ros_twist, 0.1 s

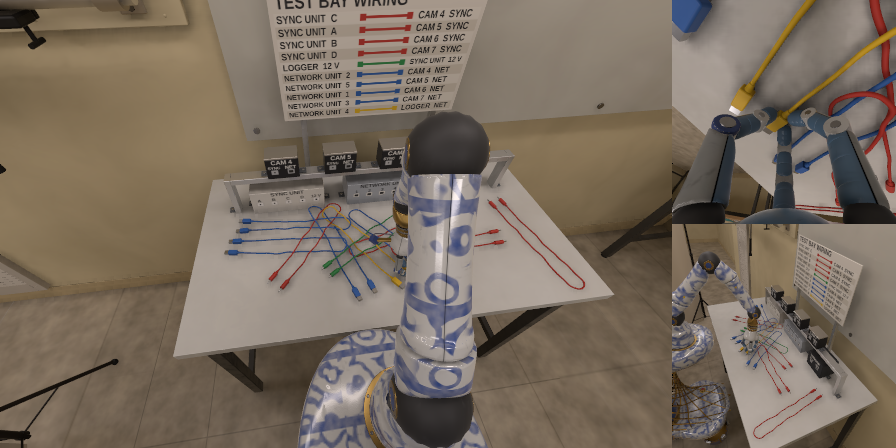R 409 -125 814, -19 -12 -97, 68 -73 -4, 14, tips 0 -18 147, 11 7 144, -12 8 147. Base. Head -8 50. Camera 15 141 1524, 64 -9 -77, -14 -99 0

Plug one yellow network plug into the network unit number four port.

twist: {linear: {x: -0.002, y: 0.002, z: -0.005}, angular: {x: 0.00, y: 0.00, z: 0.00}}
gripper: {position: 0.000}
thumb: {thumb_x: 0.000, thumb_y: 0.018, thumb_z: -0.011}
index: {index_x: -0.024, index_y: -0.016, index_z: -0.022}
middle: {middle_x: 0.030, middle_y: -0.012, middle_z: -0.017}
cmd_vel: {linear: {x: 0.000, y: 0.000}, angular: {z: 0.00}}
head: {pan: 0.00, tilt: 0.00}
